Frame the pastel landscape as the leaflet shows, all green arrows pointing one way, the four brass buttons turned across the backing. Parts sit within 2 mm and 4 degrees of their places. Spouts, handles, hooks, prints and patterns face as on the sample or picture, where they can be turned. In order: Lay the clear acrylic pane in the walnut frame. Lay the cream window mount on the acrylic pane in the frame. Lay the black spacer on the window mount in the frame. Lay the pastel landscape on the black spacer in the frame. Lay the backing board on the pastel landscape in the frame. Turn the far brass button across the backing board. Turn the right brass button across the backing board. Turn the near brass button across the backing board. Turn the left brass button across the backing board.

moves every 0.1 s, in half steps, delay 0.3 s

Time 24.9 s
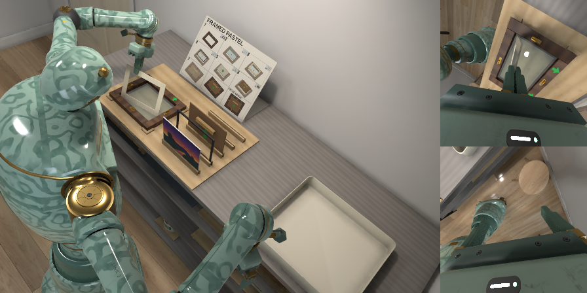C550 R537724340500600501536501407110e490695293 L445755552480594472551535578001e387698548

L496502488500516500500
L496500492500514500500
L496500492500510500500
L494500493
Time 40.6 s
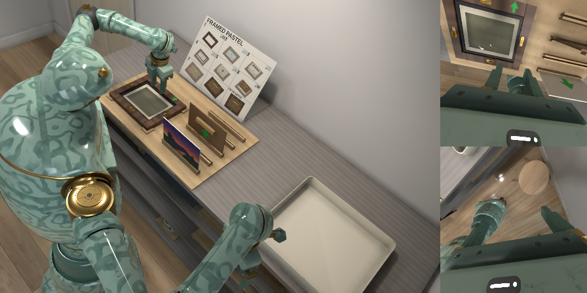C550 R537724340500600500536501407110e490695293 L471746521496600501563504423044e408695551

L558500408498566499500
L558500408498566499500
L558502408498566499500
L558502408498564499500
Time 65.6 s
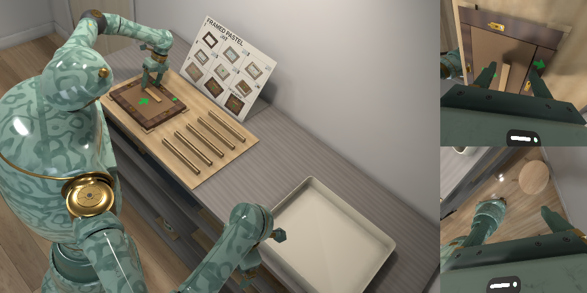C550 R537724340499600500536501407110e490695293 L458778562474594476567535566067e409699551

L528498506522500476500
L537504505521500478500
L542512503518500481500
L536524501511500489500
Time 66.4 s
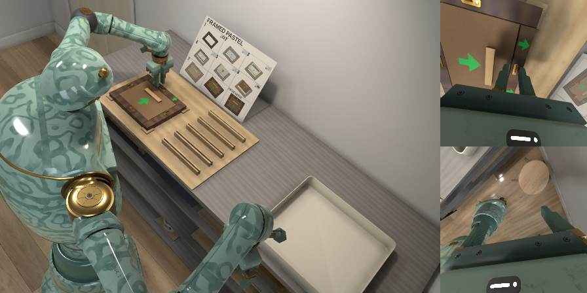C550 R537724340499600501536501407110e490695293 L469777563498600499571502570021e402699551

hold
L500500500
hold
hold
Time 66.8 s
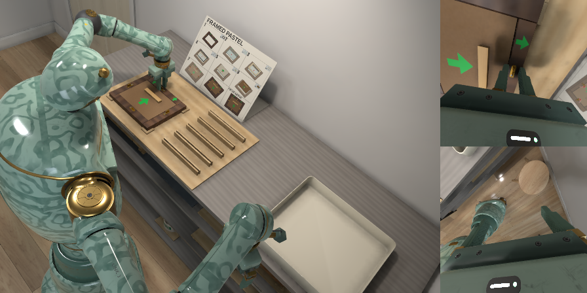C550 R537724340500600501536501407110e490695293 L470782563499600500571501570021e405700551

L498498499500500500478
hold
hold
L500500500
L500500500500494500500
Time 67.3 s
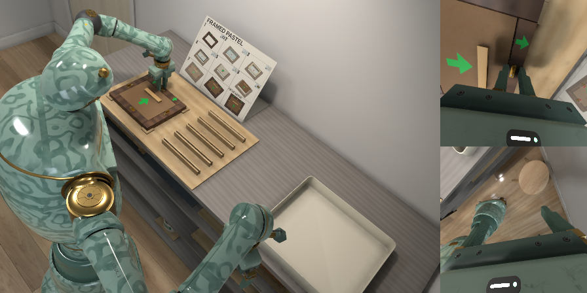C550 R537724340500600501536501407110e490695293 L470782563499600500571501570019e405700551

L499500497500480500500
L498500495500460500500e500490500
L496500492500442500500
L496500492500430500500
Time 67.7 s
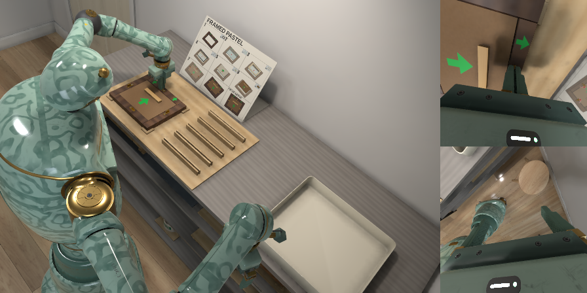C550 R537724340500600501536501407110e490695293 L470782563499600500570501571002e405700551

L497500490500426500500
L499500491500424500500
L500500489500424500500
L502500490500424500500
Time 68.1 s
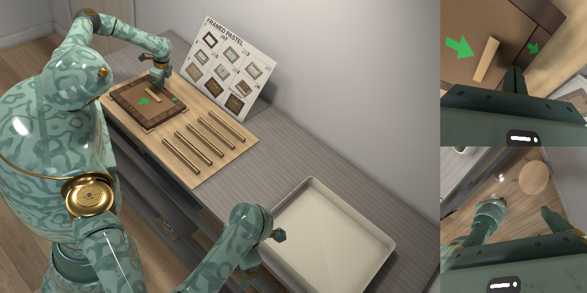C550 R537724340500600501536501407110e490695293 L469782562499600500539501592002e404698551

L504500491498422499500
L505500491498424499500
L507500492501426498500
L507500494501436498500e506492500
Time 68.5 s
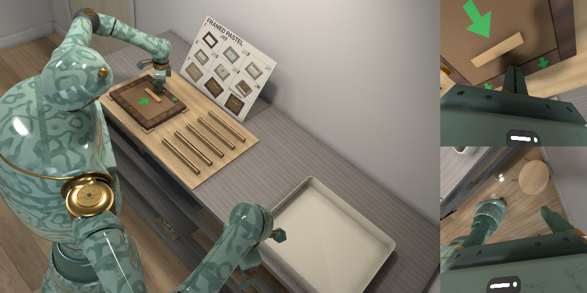C550 R537724340500600501536501407110e490695293 L469782560499600500486500599002e404698551

L506500496501452498500
L504500500501470498500
L502500501
hold
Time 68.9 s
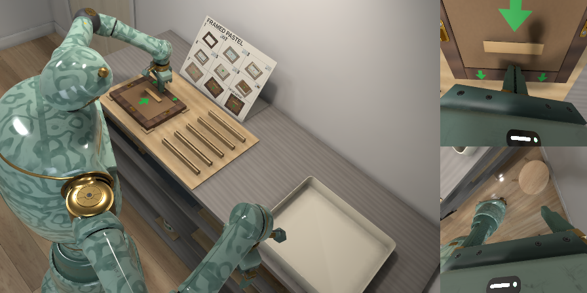C550 R537724340500600501536501407110e490695293 L470782558499600500439499579002e405698551

hold
L502500501500500500520
hold
hold
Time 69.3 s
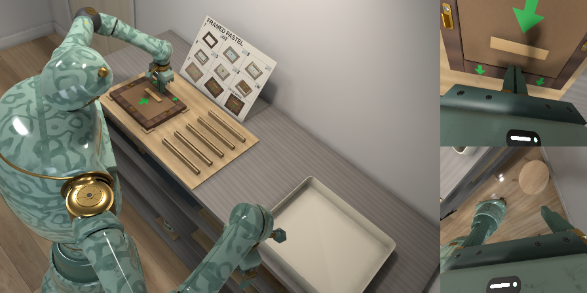C550 R537724340499600501536501407110e490695293 L470782558499600500429499571002e405697551

hold
L498490499501502498500
L499474497501508498500
L502468490500526500500
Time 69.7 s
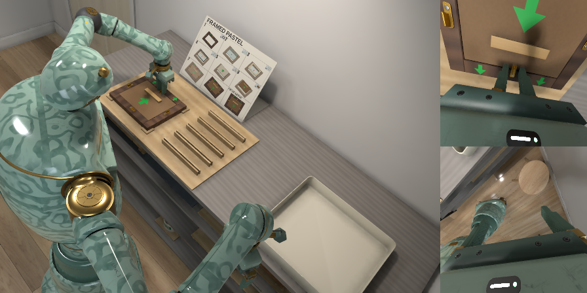C550 R537724340499600500536501407110e490695293 L471782558499600500429499571022e405697551

L504478482500552500500
L507490475500572500500
L508494473500580500500
L509494471502582501500
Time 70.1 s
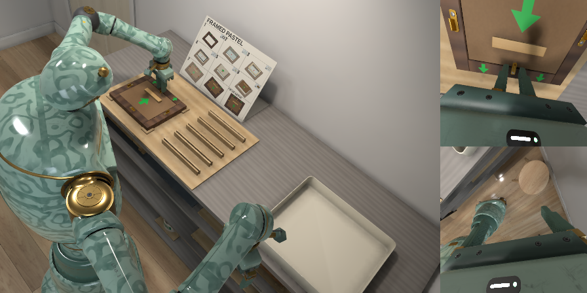C550 R537724340500600501536501407110e490695293 L471778557500600500435500576022e404697551

L509494471502582501500
L507496471499582502500e513498500
L506494472499582502500e513492500
L509494471500584500500
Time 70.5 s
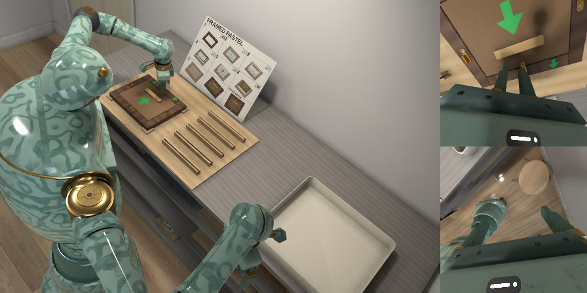C550 R537724340499600500536501407110e490695293 L472776552500600500485500599022e404697551

L509494471500584500500
L506498472500582500500
L508500473500582500500
L508502473500582500500
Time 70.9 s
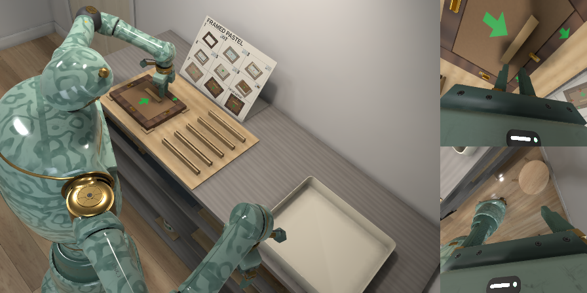C550 R537724340499600500536501407110e490695293 L474775546499600500544500590022e406696551

L509502471500582500500
L508504473500584500500
L506504472500584500500
L506504472500582500500e515496499
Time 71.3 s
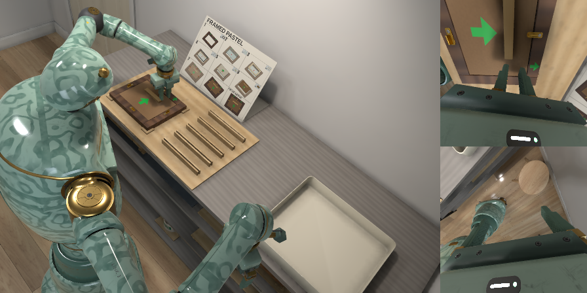C550 R537724340500600501536501407110e490695293 L476776540499600500587501549022e409697551

L509504471500582500500
L511504472500582500500
L508506473500580500500
L506510479500568500500
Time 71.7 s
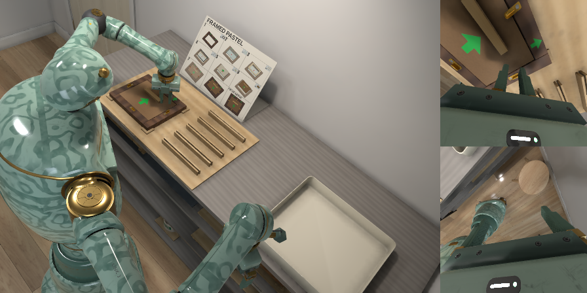C550 R537724340499600500536501407110e490695293 L477776534499600500600501491022e411698551

L504516484500552500500
L502520490500532500500
L502520494
L501516498
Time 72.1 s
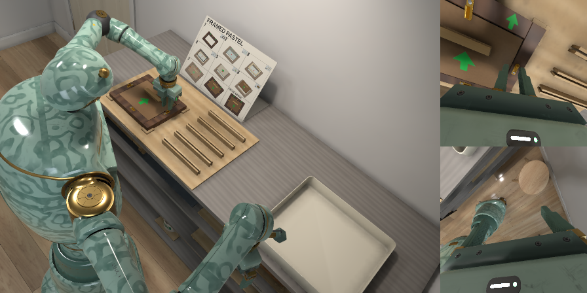C550 R537724340500600501536501407110e490695293 L479778529499600501580501440022e415699550

hold
hold
hold
hold
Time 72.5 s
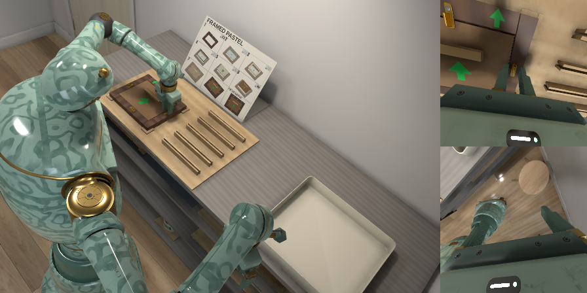C550 R537724340499600501536501407110e490695293 L480782527499600501570501429022e417701550

hold
L498500499500500500478
hold
hold
hold
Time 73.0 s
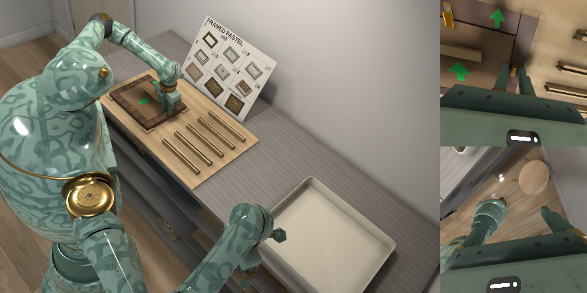C550 R537724340499600501536501407110e490695293 L480782528499600501570501429016e417701550

L497500501500494500500
L497500503500480500500
L494500504500462500500
L492500505500442500500
L490500505500430500500
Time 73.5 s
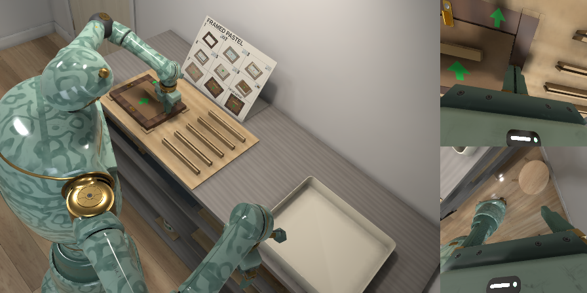C550 R537724340499600501536501407110e490695293 L480782527499600500573501431002e417701550

L490500505499424502500
L489500502499424502500e496490500
L489500502499422502500
L487500500500422500500
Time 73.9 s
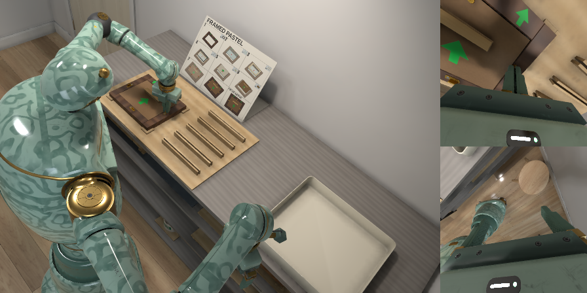C550 R537724340499600501536501407110e490695293 L478782528499600500594501467002e415701550

L488500498500422500500
L489500496497424501500
L489500496497426501500
L491500496498436499500
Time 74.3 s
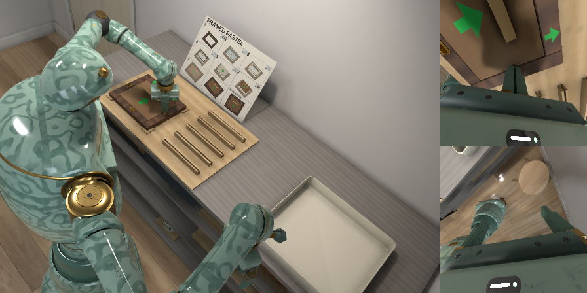C550 R537724340499600501536501407110e490695293 L476782528499600500598501521002e414699550

L493500495498452499500
L494500498498470499500
L496500499
hold
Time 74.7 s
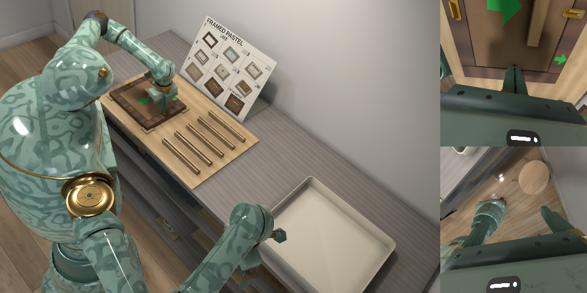C550 R537724340499600501536501407110e490695293 L475782528499600500577500564002e413699551

hold
L498500499500498500520
hold
L498498499498500499500
L500498500
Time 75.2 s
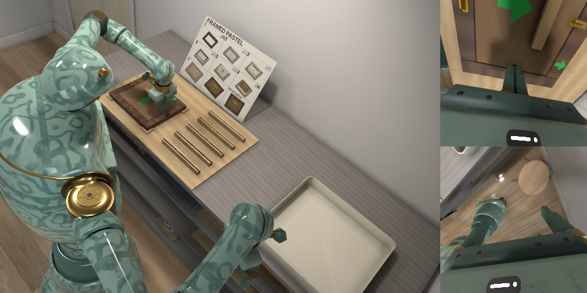C550 R537724340499600501536501407110e490695293 L475782527499600500571501570002e412699551

L498490499
L496476499
L477468500
L447472499
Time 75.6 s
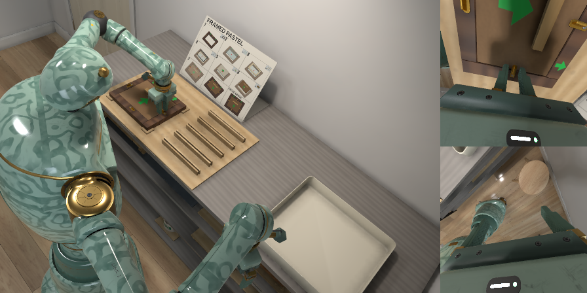C550 R537724340500600501536501407110e490695293 L474782527499600499571501571022e412699551

L422480498
L407490497500502500500
L407500497
L411508499
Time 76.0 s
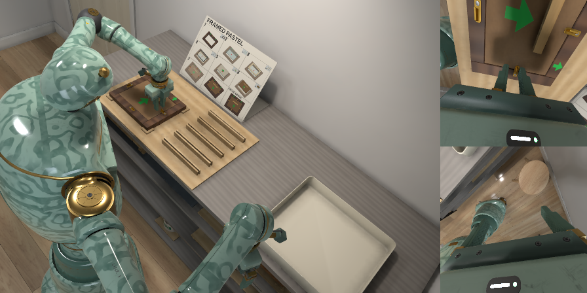C550 R537724340499600501536501407110e490695293 L469777527499600500571501571022e405698551

L428516499
L451524499
L475526499
L490522498
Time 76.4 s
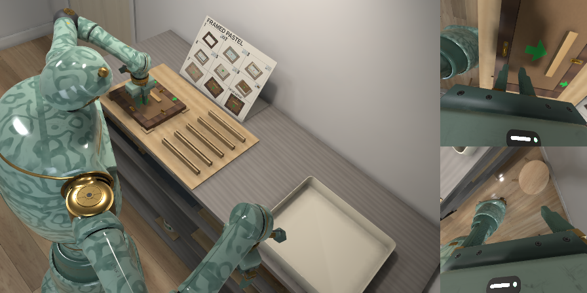C550 R537724340499600501536501407110e490695293 L451776527500600500571500570022e384700548

L498514499
L500506500
hold
hold
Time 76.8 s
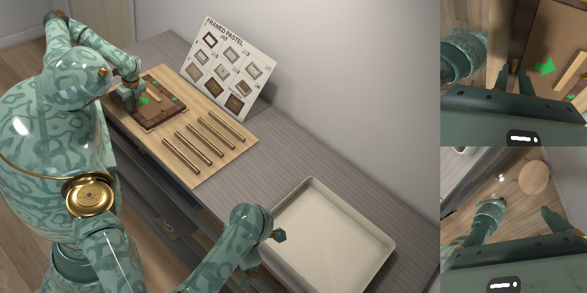C550 R537724340499600501536501407110e490695293 L444781527500600499571501570022e379701546

L500500500
hold
hold
hold
L500500500500500500478
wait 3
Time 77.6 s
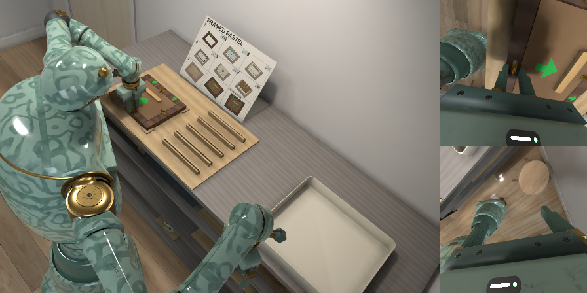C550 R537724340500600501536501407110e490695293 L444782527499600499571501570022e379701546

L500498500500492500500
L501498503500480500500
L502498505500460500500
L504498506500442500500
